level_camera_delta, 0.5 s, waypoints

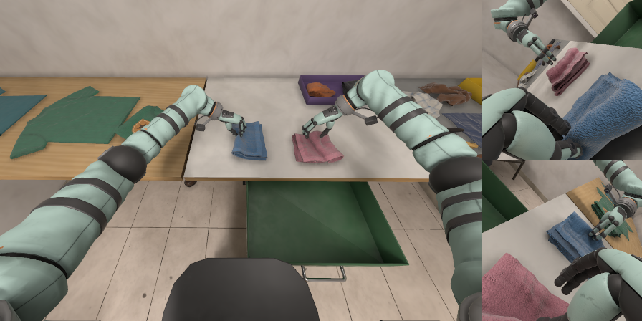R 269 424 416, 0 100 0, -100 0 2, 39, tips 13 13 104, 18 65 105, 3 65 105. L -6 454 454, 27 96 0, -96 27 -2, 3, tips 14 -28 105, 18 -44 106, 3 -44 105. Base. Head 0 45. Camera 1327, 0 81 58, 100 0 0

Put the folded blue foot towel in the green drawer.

R499501499500500500501t500500500i500500500m500500499 L502492500500500500497t506458474i497530482m502514492 B500500500 E500500
